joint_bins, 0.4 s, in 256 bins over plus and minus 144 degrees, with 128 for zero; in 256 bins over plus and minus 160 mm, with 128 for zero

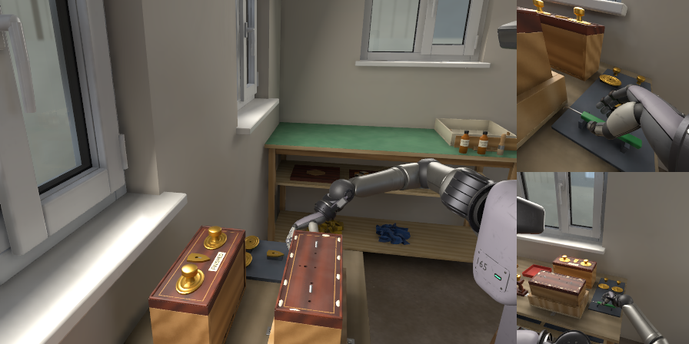R joints 115 111 58 124 -96 -37 44, 421 -297 55, 19 58 -79, 95 -32 0, 26, tips 12 20 104, 18 59 105, 3 59 106, -10 59 102. Torso joints 681. Base. Camera 676 578 603, -14 -93 -34, -99 15 0

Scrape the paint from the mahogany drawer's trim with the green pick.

128 128 127 128 128 129 128 39 128 130 128 128 124 128 128 123 128 128 124 128 128 128 128 128
